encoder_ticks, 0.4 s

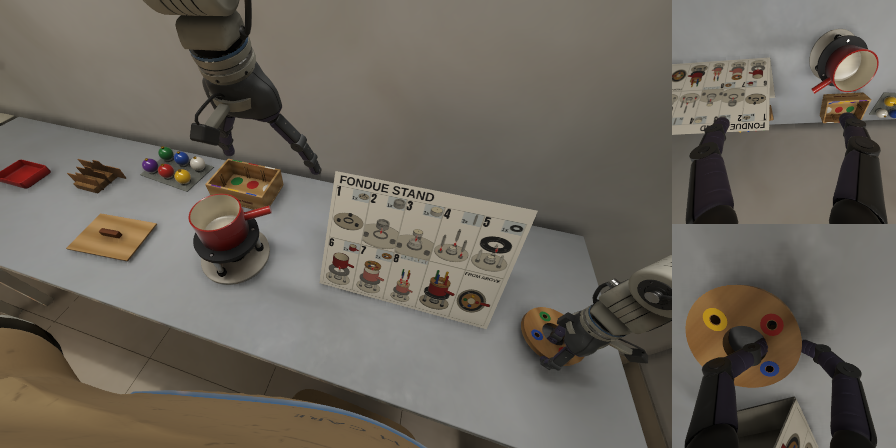R joints 79 33 -124 69 -49 4 -30, 414 -353 811, -1 0 -100, -94 33 1, 31, tips 0 -23 146, 0 25 146. L joints 140 32 -116 117 -71 24 83, 390 241 1192, 24 0 -97, -3 100 0, 126, tips 0 74 146, 0 -74 147. Torso joints 599. Base. Camera 90 25 1463, 60 21 -77, 33 -94 0
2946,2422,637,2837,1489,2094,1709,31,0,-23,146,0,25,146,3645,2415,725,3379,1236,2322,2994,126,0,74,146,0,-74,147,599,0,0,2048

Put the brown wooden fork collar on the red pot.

3088,2489,658,3052,1381,2069,1701,17,0,-4,139,0,-4,135,3645,2415,725,3379,1236,2322,2994,126,0,75,146,0,-74,147,599,0,0,2048
